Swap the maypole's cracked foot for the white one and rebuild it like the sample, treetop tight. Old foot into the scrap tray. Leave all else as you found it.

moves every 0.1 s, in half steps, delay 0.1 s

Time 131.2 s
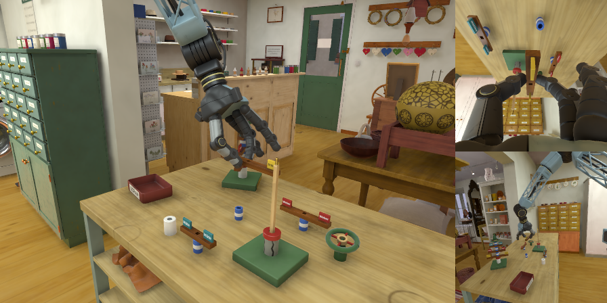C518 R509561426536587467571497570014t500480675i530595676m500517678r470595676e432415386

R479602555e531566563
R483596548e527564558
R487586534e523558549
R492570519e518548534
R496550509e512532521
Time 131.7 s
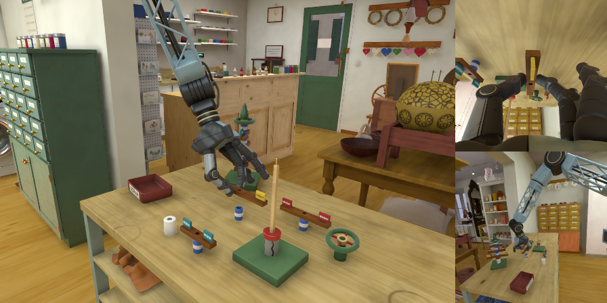C518 R505585437536587467571497571014t500480675i530595676m500517678r470595676e440431401

R499526504e506516509
Re504506503
hold
hold
hold
R500508498500498500500
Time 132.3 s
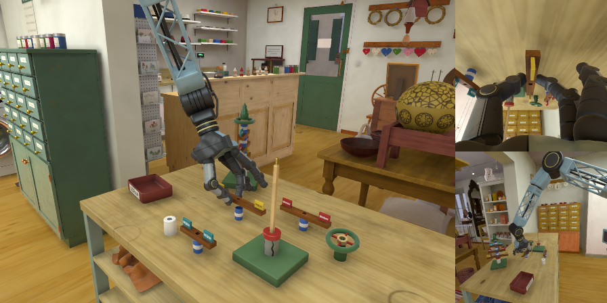C518 R505590438536587468571497571014t500480675i530595676m500517678r470595676e442436404

R500516498
R500518498
R500514500
R500508500
hold
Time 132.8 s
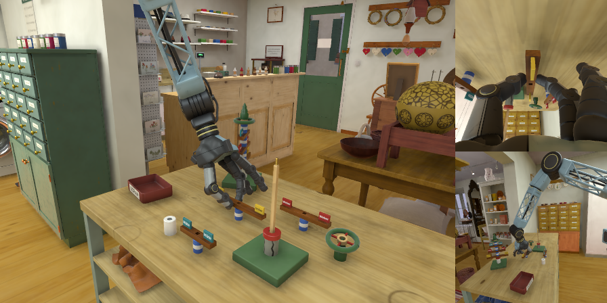C518 R505593438537587468570497571014t500480675i530595676m500517678r470595676e442438405

hold
hold
Rt500506498m500490497
Rt500500499m500499500
Rt500499500m500501500
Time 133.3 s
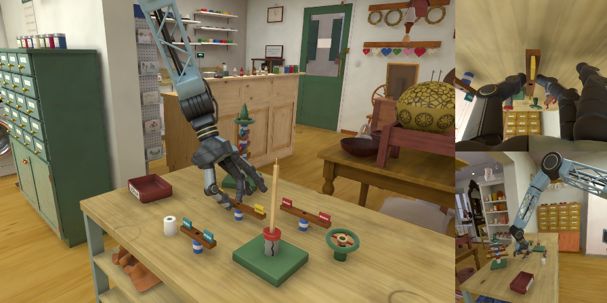C518 R505594438537587468570497571015t500480675i530595676m500518678r470595676e443438406

hold
Rt500499500m500500499
Rm500501500
Rt500495500i500502499m500505500r500502499
Rt500493500i500515492m500507500r500515492
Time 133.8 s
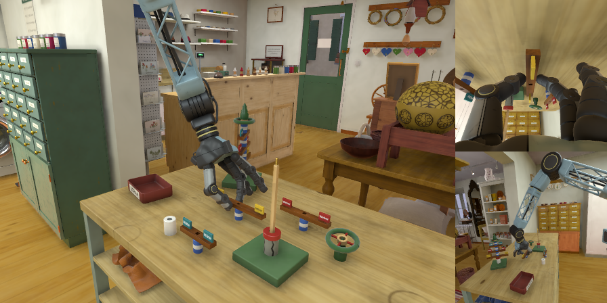C518 R505594438537587468570497571019t500477676i530595676m500520678r470595676e443438406

Rt500495500i500517491m500505500r500522487
Ri500516490r500522486
R500492498t500498500i500515489m500502500r500514490
R501478494t500495500i500513490m500505500r500509493
R503466474t500491500m500509500
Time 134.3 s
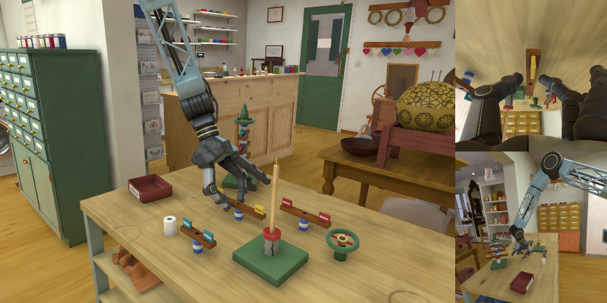C518 R505593438537587468570497571031t500471676i530617663m500526678r470620661e442438406

R508458447i500505496r500503497e492458458
R514456419t500495500r500503497e493452444
R516456405e492450437
R519462400r500504496e494454438
R528472396e497466440
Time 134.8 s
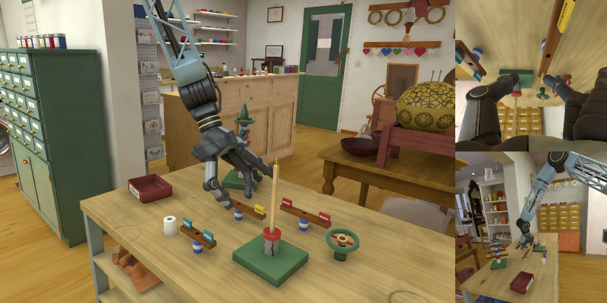C518 R508583421537587468570496572048t500464676i530624657m500535678r470621660e440428395

R541490396r500505496e507482444
R550508400e520500451
R551522414r500503497e528514463
R548530432e530524473
R538532452e526526483
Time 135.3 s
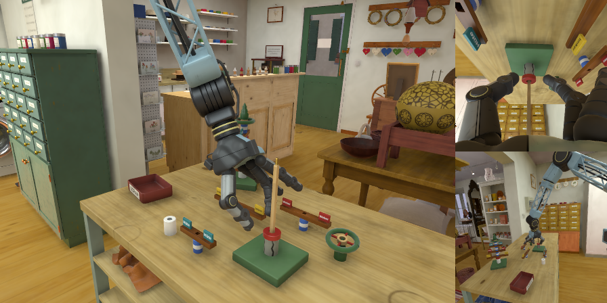C518 R519583397537587468570497571048t500463676i530624657m500535678r470625657e443424382

R528522471
R515512485
hold
hold
hold
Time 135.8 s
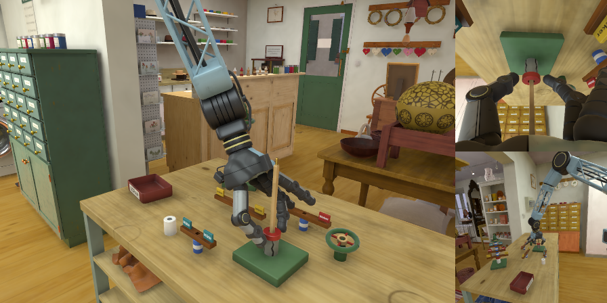C518 R523587391537587468570497571048t500463676i530624657m500535678r470625656e447428379

hold
Rt500502500m500498500
Rt500505500m500495500
Rm500492500
Rt500505500m500495500
Rt500505500m500495500
Rt500505500m500496500
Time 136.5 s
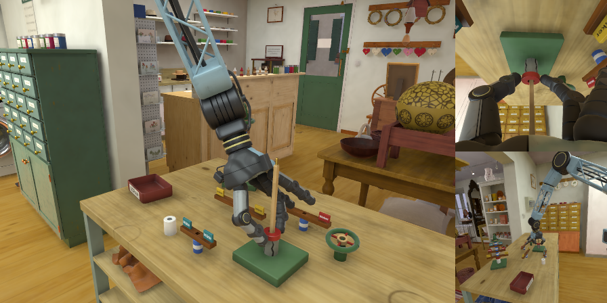C518 R523587391537587468570497571037t500468676i530624657m500528678r470625656e447428379

Rt500501500m500498500r500499501
Rt500503499i500497503m500493498r500496503
Rt500506498i500493506m500488496r500493506
Rt500507498m500488496r500493506
R500498500t500508498i500492506m500488497r500492506
R498484500i500492506m500488497r500492506
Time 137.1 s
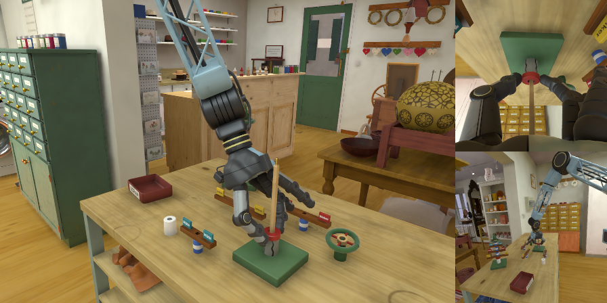C518 R523587391537587468570497571033t500470676i530618662m500527678r470618662e447428379

R498464500i500492506r500492506
R498430500i500492505r500492505
R500404500i500492505r500492505e460442464
R500386500i500492505r500492505e453436458
R500384500i500492505r500492505e449438459
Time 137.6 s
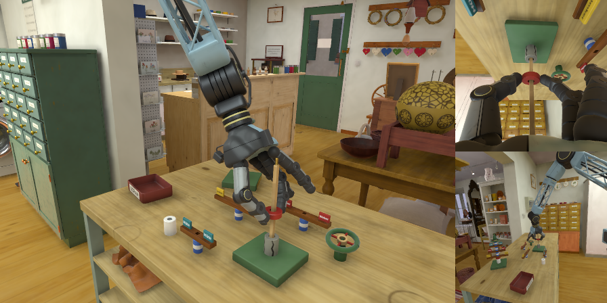C518 R523572391537587468570496571033t500470676i530606671m500527678r470606671e441420375

R500384500i500494503r500492504e446440463
R498384500e446446465
R500390500
R499404504i500497501r500497501
R495430517
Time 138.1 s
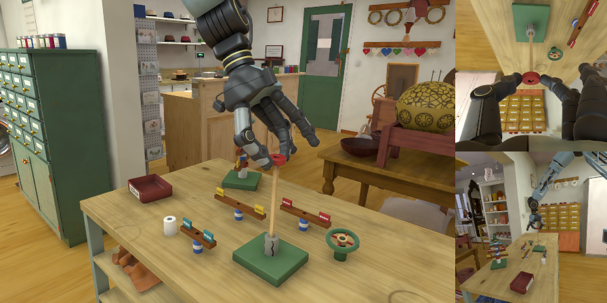C518 R523543391537587468570496571033t500471676i530599675m500527678r470597675e428406366

R487462534i500496501
R478500561
R472532580e517520540
R469562584e531534549
R473580576e538542554
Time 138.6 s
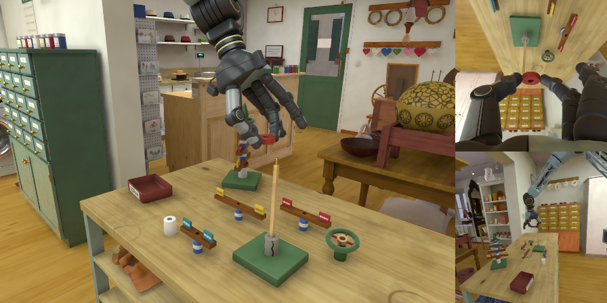C518 R519540405537587468570496571033t500471676i530594676m500527678r470595676e424403370

R474590570
R474592568
R475594566
R477594567e535558562
R476592569e533562561
